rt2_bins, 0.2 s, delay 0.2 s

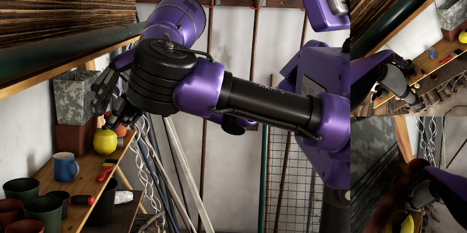R 891 -721 89, 52 26 -81, 7 -96 -26, 15, tips 26 61 217, 41 103 219, 11 103 219, -17 70 111, -37 69 100. L 660 -66 349, 0 0 -100, -100 0 0, 168, tips 26 18 216, 37 -182 218, 7 -183 219, -22 -184 213, -49 -181 180. Camera 446 1186 657, 6 -97 -25, -100 -7 3

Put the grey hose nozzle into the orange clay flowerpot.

0 128 125 146 128 128 128 254 128 128 128 128 128 128 128 128 128 128 128 126 127 128 126 128 128 128 128 128 128 0 128 128 128 128 128 128 128 128 128 128 128 128 128 128 128
